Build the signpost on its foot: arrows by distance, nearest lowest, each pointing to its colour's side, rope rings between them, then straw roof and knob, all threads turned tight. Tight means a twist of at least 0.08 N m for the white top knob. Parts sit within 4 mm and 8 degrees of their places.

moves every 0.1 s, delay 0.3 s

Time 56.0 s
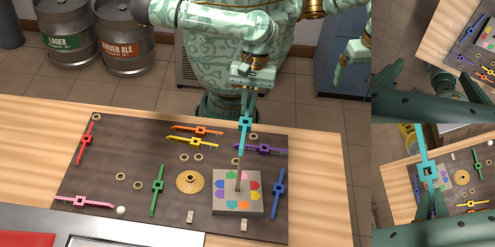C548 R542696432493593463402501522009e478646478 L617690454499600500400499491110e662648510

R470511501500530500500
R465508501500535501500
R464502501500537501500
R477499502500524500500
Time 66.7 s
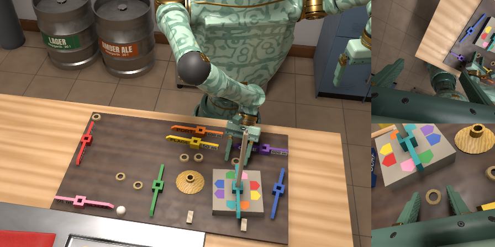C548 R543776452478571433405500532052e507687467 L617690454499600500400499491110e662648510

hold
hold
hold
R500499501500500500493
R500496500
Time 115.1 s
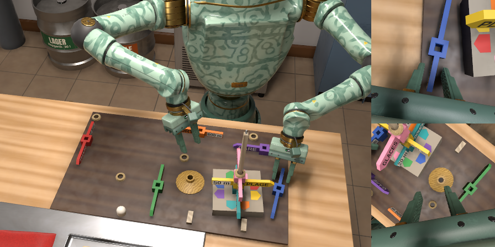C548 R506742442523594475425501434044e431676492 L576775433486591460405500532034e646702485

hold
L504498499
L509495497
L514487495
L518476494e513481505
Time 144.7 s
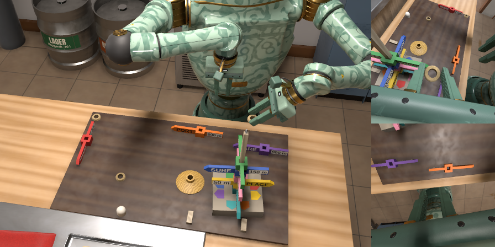C548 R531727484500600501400500506024e459673473 L547716447429570502502499600032e645703485

L489461465499491500500
L490473467499491500500
L491490472499492500500
L494504479499494500500
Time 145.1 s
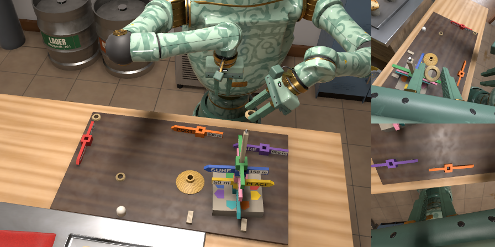C548 R531727484500600501400500506024e459673473 L542696432429570493489499599032e634688479

L497512488
L499512496
L500506500
hold
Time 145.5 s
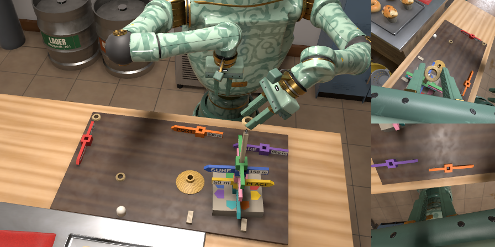C548 R531727484500600501400500506024e459673473 L538693422430570486480500598032e624682477

hold
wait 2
L500503501
L500506501
L500509501
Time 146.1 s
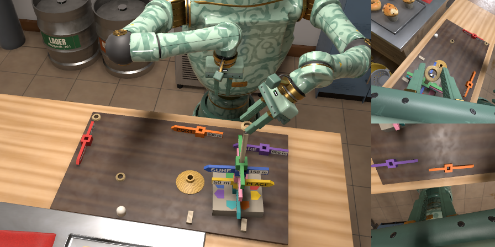C548 R531727484500600501400500506024e459673473 L538695421430570485479500598032e624684476

L500510501
L499511501
L500512501
L500516500500499500500
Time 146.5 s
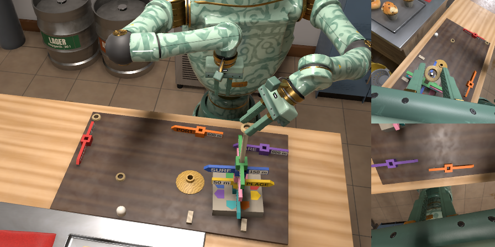C548 R531727484500600501400500506024e459673473 L538698421430570485480500598032e625687476

L500521500
L500529501
L500537501
L500540501
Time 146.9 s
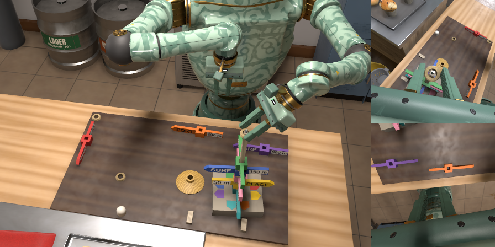C548 R531727484500600501400500506024e459673473 L538704421430570485479500598032e626690477

L500539501e503521503
L500530501
L500521500
L500514500
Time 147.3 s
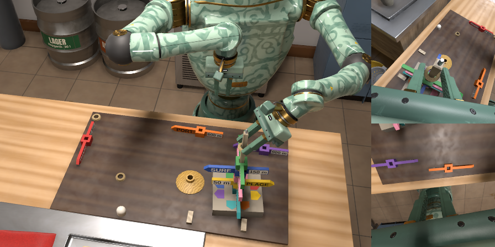C548 R531727484500600501400500506024e459673473 L538719421430570485479500598032e627699478

L500509501
L500504501
L500500501500500500512
hold
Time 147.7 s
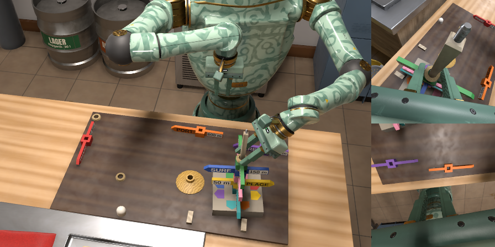C548 R531727484500600501400500506024e459673473 L538730421430570485478500598032e628705479

L500500500
hold
hold
L500499501
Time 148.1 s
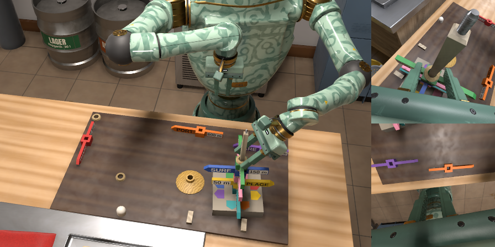C548 R531727484500600501400500506024e459673473 L538730421430570485478500598044e628706479

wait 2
R495498500 L507496502
R487495500 L515493504
R476489499 L525489508500501500500
R466484498 L531488515500502499490
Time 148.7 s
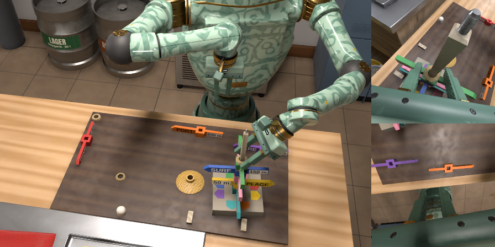C548 R530727484500600501400500506024e458673473 L538730421430570485479500598044e629705479

R457481497 L527498526501506495500
R451479496 L518510538502510492500
R448479496 L508521548502513489500
R448479496 L501528555501514488500
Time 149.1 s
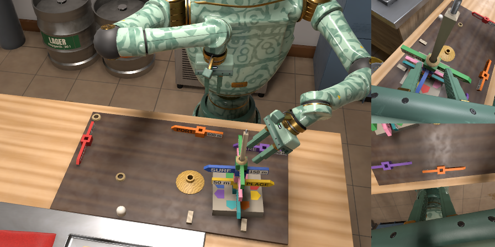C548 R519722483500600501400500506024e443671483 L549726426431571486480501598034e640704483

R453480496 L492531555501513488500
R460483497 L483533552501512490500
R472488498 L473533548500510492500
R483492499500500500500 L468532544500508493500
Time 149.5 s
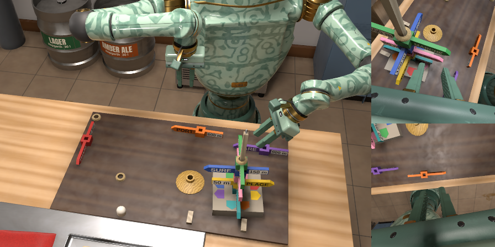C548 R497713481501600501400500506024e426671501 L552736446442581498498501600034e644705485

R492496499 L465530542500506494500
R497499500 L463529539500506495500
R499500501500500501500 L465527535500505496500
L469524531499504497500
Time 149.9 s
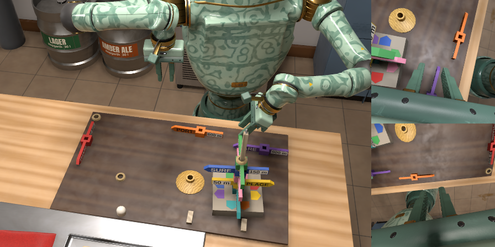C548 R486708480501600501400501506024e421672508 L543749464451587505511501599034e638709483

R501499500 L478517523499503498500
R501499500 L486510514500502499500
L494504506500501499500
hold
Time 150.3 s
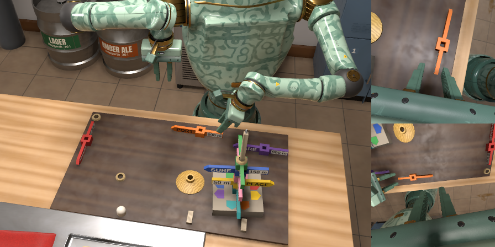C548 R485708480500600501400500506024e421672508 L526762481458591508519501598034e621716481

hold
hold
L500506500
L499513500
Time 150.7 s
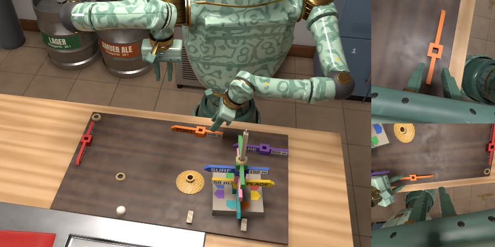C548 R486708480500600501400500506024e421672508 L524764483460591508520500598034e619716481

L499520500
L500522500
L500518501
L500513501
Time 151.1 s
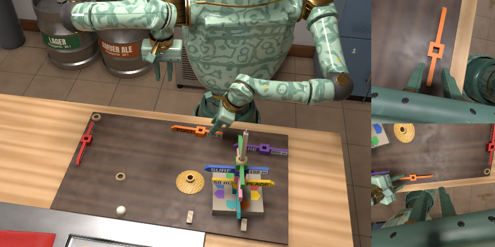C548 R486708480500600501400500506024e421672508 L524768483459591508520500598034e619718481

L500506500
hold
hold
hold
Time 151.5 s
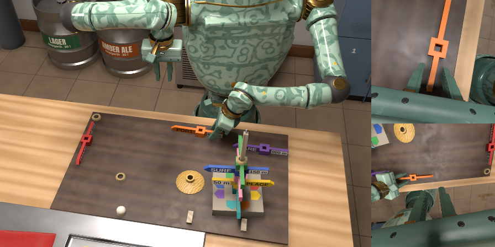C548 R486708480500600501400500506024e421672508 L524775483459591508520500598034e618723483

L500500501500500500466
hold
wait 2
L500496500
L500489500
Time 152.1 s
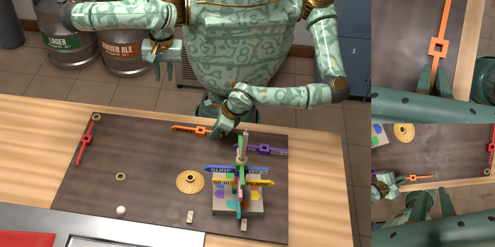C548 R486708480500600501400500506024e421672508 L524775483459591508520500598009e618723484

L501479499500498500500
L501467498500496500500
L502460494500490500500
L503457489500481500500
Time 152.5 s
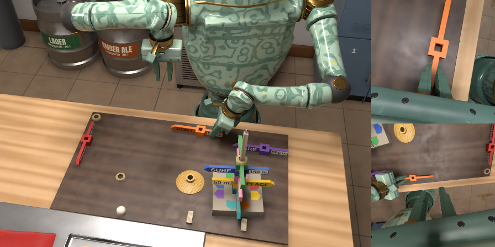C548 R486708480500600501400500506024e421672508 L524772483459591508520500598009e619720482

L504455484500474500500
L505450480500468501500
L507447478500465501500
L508445478501464500500
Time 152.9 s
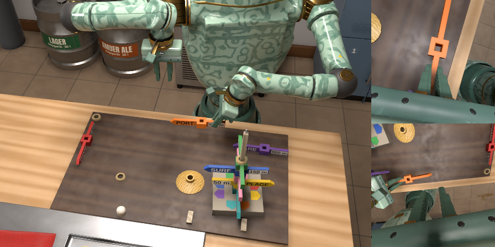C548 R486708480500600501400500506024e421672508 L525757480459591501504501600009e620711479

L508446477501464500500
L509447474500465500500
L511450470500466500500
L513453466500468500500
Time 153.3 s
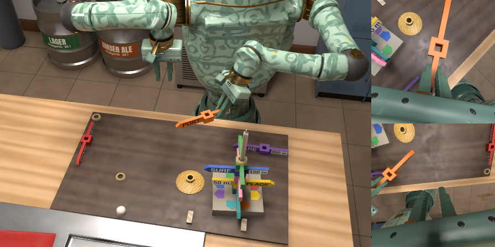C548 R486708480500600501400500506024e421672508 L527735471462591481455500589009e620690476

L515457462500471500500
L515460459500473500500
L515463459500475500500
L514467461499478500500e487482507
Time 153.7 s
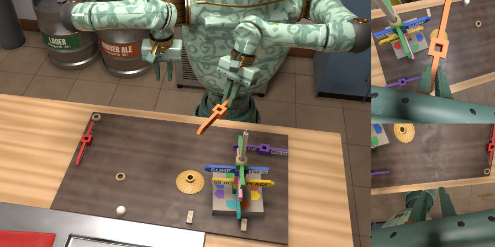C548 R486708480500600501400500506024e421672508 L532711456478591465414499551009e617663480

L512474467499482500500e487490504
L510485474499486500500
L507496483499490500500
L503506492
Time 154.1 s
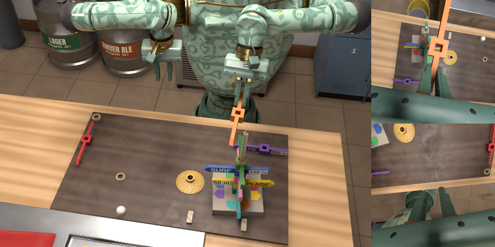C548 R486708480500600501400500506024e421672508 L538695439491591460402499518009e611654483

L501509497500498500500
hold
hold
hold
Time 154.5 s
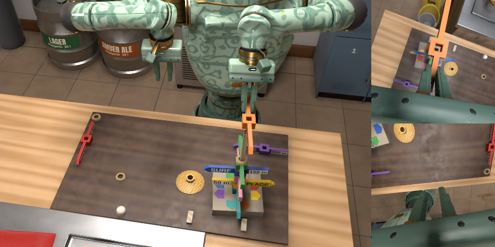C548 R486708480500600501400500506024e421672508 L541695433496591459400499506009e609655482

L500502501499501500500
L499505500
L499508500
L498510501
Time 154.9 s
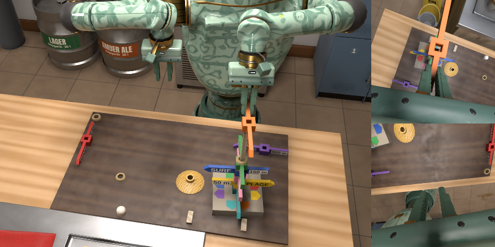C548 R486708480500600501400500506024e421672508 L541696432497591459400499505009e609655482

L499511501
L500512501
L501513500
L500516500
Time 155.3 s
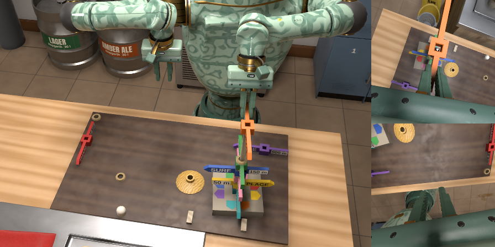C548 R486708480500600501400500506024e421672508 L540699432496591458400499506009e609657482

L500525500
L500534500
L501539501
L501538501
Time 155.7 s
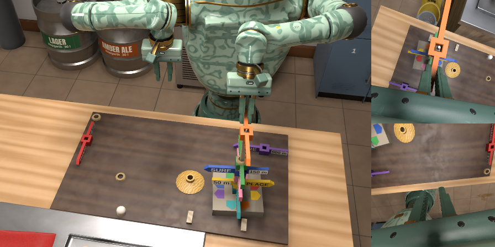C548 R486708480500600501400500506024e421672508 L540705432496591459400499506009e610660480

L500531501
L500522500
L500514500
L500509501
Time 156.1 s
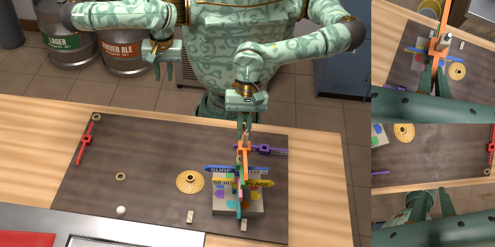C548 R486708480500600501400500506024e421672508 L540721432496591459400499506009e611668478

L500504501
L500501501500500500515
hold
L500500500
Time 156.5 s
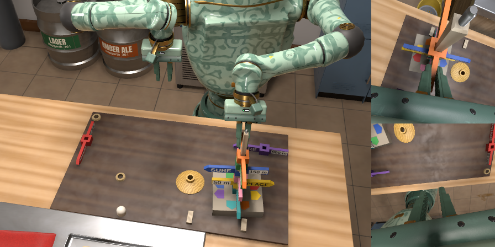C548 R486708480500600501400500506024e421672508 L540729432496591459400499506009e611672477

hold
hold
hold
hold
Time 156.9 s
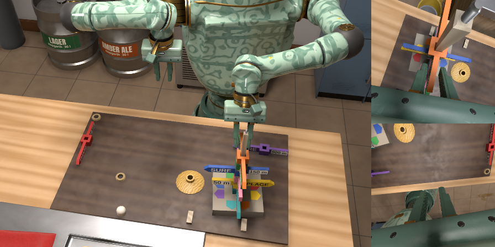C548 R486708480500600501400500506024e421672508 L540729432496591459400499506024e611673477

R498503498499502500528 L500494503
R496507495497504500500 L501488507
R491514490494507501500 L503481513
R487520484492511501500 L506478519
R483528478489515502500 L515489524501500500500
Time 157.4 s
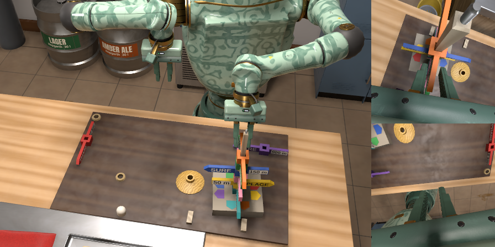C548 R485709479500600500400500508047e421673509 L540727432496591459400499506024e612671477

R479535473486518504500 L524506526502500500500
R475539469484521505500 L532520527502500499500
R473540468484522506500 L536527528502500499500
R471541469484523508500 L538530529503500499500
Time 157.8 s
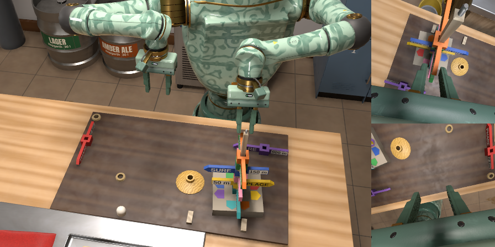C548 R479720471496599487403500526052e418679513 L545722441496591459400498506024e620665479

R471541468484523510500 L539530530503500500500
R471541469485522511500 L539530530503500500500
R472540470487522511500e513504474 L537530529503500499500
R475536474489520511500e517489468 L531525525
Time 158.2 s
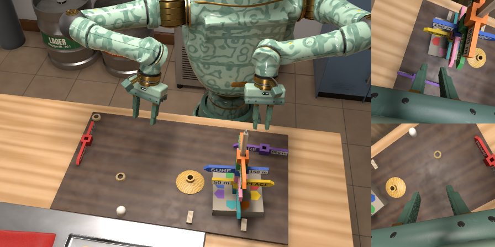C548 R468735459482594471415500552052e417684514 L558731451497592461400499506024e631668481

R478530478491517510500e522480465 L525520520502499500500
R480525481492515510500e524482466 L520516516
R481521484493513509500e526494469 L514511511501500499500
R485517487495510507500e520500477 L508506507
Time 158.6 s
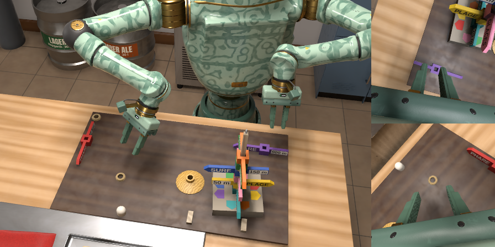C548 R456753446457583464436500577052e422685504 L574744462497593463400499506024e646674485

R490513492497507505500e514503484 L503502504501500500500
R495507496498504503500e508503491
R499501498499502501500
R500499500
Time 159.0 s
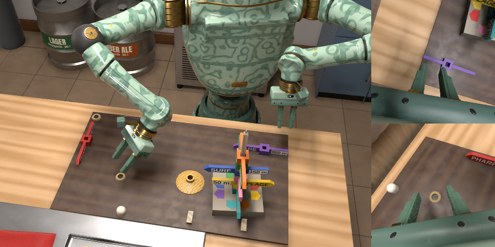C548 R449762439440573467452501588052e432681491 L580749467498593465400500506024e651678488

hold
L500500500
hold
R500500500
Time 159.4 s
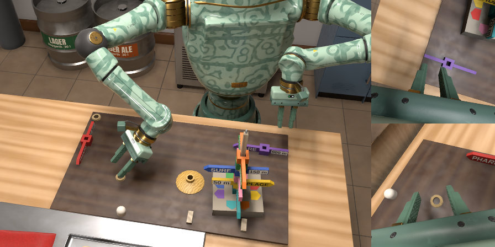C548 R447764438437571468456501590052e434682488 L581749467497594465400499506024e652678488

R500505500
R501512500500499500500
R501519501e507507493
R500522501e508507492
R500519500e507508493
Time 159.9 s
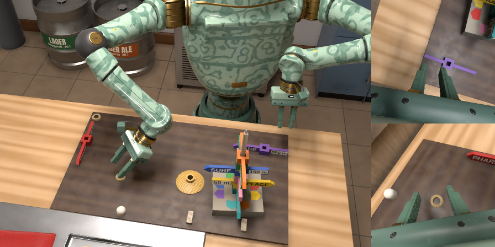C548 R447765437437571468456501590052e434682488 L581749467497594465400499506024e652678488

R500513501e504506496
R500506500
hold
hold
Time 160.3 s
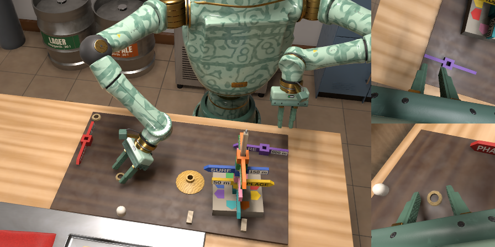C548 R447775437437571468455501589052e438686484 L581749467497594465400499506024e652678488

hold
R500500501500500500471
hold
hold
hold
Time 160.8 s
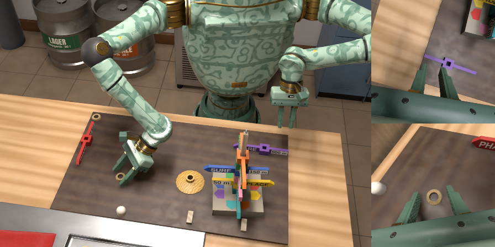C548 R447776437437571468455501589052e438687484 L581749467497594465400499506024e652678488

R500496500
R500489500
R503479500
R508466499
